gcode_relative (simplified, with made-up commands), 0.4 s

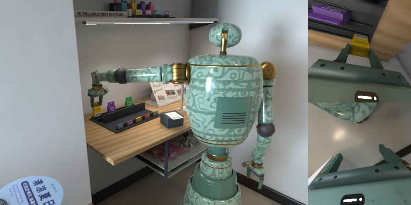R 87 -311 467, 0 0 -100, 98 18 0, 110. L 409 735 928, 13 11 -98, -66 76 0, 54. Base. Camera -1205 494 1500, 94 -9 -33, -10 -100 1

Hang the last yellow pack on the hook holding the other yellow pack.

T2 G91 G1 X0.0 Y0.7 Z10.0 A0.0 B0.0 C0.0 S44.7
